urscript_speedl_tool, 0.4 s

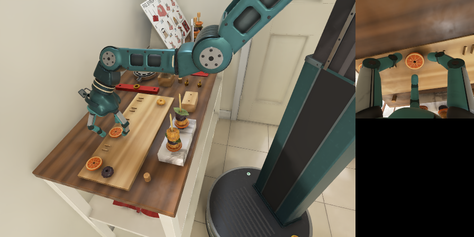R -249 474 470, 0 100 0, 86 0 51, 65, tips 0 -40 152, 35 20 153, -35 20 153. Base. Camera 1356, -5 69 73, 100 7 0

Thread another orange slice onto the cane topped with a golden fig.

speedl(in_tool([0.001, -0.001, 0.032, 0.00, 0.00, 0.00]), a=5)
rq_move(168)
set_thumb([0.000, 0.011, 0.000])
set_index([-0.011, -0.005, 0.000])
set_middle([0.012, -0.007, 0.000])
set_base([0.000, 0.000, 0.000])
